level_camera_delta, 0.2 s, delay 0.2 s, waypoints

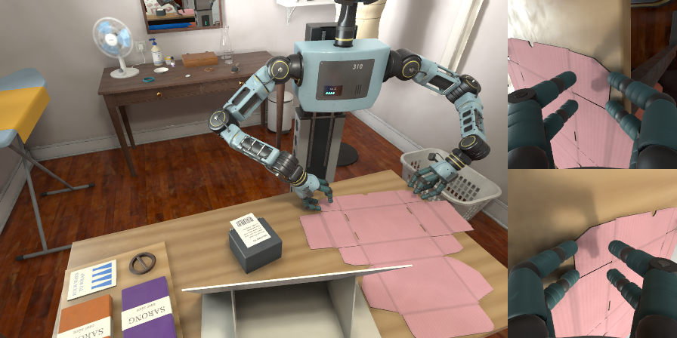R 226 713 773, 63 77 9, 76 -64 10, 31, tips 19 -23 131, 19 25 131, -19 25 131, -19 -23 131. L 582 713 819, -63 77 -8, 76 64 10, 32, tips 19 23 131, 19 -25 131, -19 -25 131, -19 24 131. Base. Camera 1520, -1 60 80, 100 2 0

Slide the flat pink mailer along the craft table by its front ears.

R517477502501501499505t500495501i500501500m500501500r500496501 L484478497501499501505t500505500i500499500m500499500r500504501 B500501500
